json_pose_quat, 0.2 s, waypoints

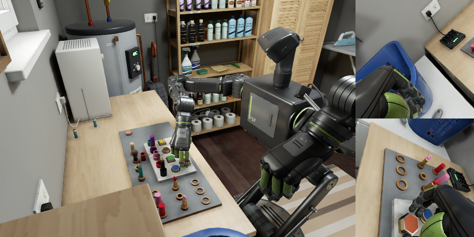R 461 -31 48, 0 0 -100, 56 83 0, 37, tips 15 20 124, 24 73 125, 7 72 125, -9 41 60, -22 40 56. L 478 420 304, 0 1 -100, -98 19 0, 0, tips 15 -41 123, 24 -49 125, 6 -50 125, -10 -41 61, -22 -40 55. Camera 786 659 674, -34 -80 -49, -91 41 -3
{"right": {"position": [0.461, -0.031, 0.048], "rotation": [0.002, 0.293, 0.956, -0.001], "gripper": 0.037, "thumb": [0.015, 0.020, 0.124], "index": [0.024, 0.073, 0.125], "middle": [0.007, 0.072, 0.125], "ring": [-0.009, 0.041, 0.060], "little": [-0.022, 0.040, 0.056]}, "left": {"position": [0.478, 0.420, 0.304], "rotation": [0.005, -0.636, 0.772, 0.003], "gripper": 0.000, "thumb": [0.015, -0.041, 0.123], "index": [0.024, -0.049, 0.125], "middle": [0.006, -0.050, 0.125], "ring": [-0.010, -0.041, 0.061], "little": [-0.022, -0.040, 0.055]}}

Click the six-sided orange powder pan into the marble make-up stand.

{"right": {"position": [0.461, -0.031, 0.052], "gripper": 0.038, "ring": [-0.010, 0.040, 0.064], "little": [-0.022, 0.040, 0.058]}, "left": {"rotation": [0.006, -0.636, 0.772, 0.004], "thumb": [0.016, -0.044, 0.123], "index": [0.023, -0.049, 0.124], "middle": [0.006, -0.049, 0.124], "little": [-0.021, -0.040, 0.055]}}
